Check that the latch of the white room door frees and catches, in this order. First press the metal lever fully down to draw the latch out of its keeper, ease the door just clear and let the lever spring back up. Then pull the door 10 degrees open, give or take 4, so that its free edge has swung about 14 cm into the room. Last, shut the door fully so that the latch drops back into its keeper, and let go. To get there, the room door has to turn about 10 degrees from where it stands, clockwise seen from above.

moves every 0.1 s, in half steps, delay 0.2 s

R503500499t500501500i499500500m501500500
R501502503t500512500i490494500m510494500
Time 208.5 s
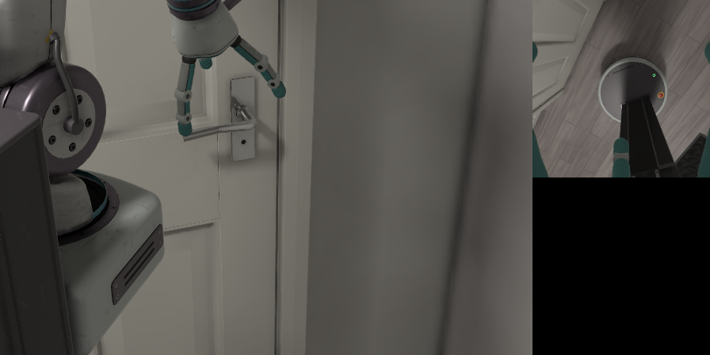C530 R484602491520594528535520408119t500431623i559534623m441534623e450507443

R500502509502500501500
R496504519t500511499i491495499m509495499
R496506528504500500500t500507499i491495499m509495499
R493510537506500501500t500506500i490494500m510494500
R489512547508500502500t500505500i490494500m510494500
R487514555510500503500t500505500i489494500m511494500
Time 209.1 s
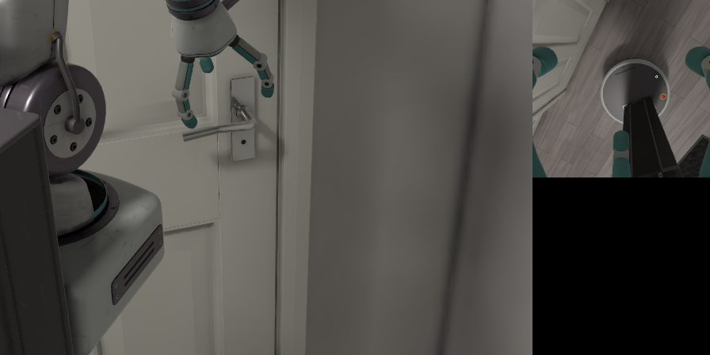C530 R483603494519594529535521409096t500445623i547527623m453527623e451508445

R485518558511500501500t500506500i490494500m510494500
R485520563512500502500t500508500i490494500m510494500
R483520566512500502500t500509500i490494500m510494500
R482522568511500504500t500509500i490494500m510494500
R482524568511500504500t500511500i489494500m511494500
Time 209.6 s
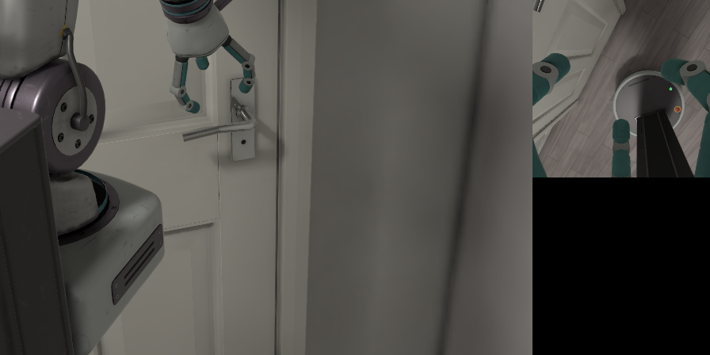C530 R480606507518592536534528410067t500454623i532519623m468519623e454510454

R481526565512500502500t500512500i489494500m511494500
R481528565511498501500t500512500i495497500m505497500
R482530564510498503500t500512500i495497500m505497500
R484530560510500503500t500512500
R486530554510500503500t500508497i487493494m513493494
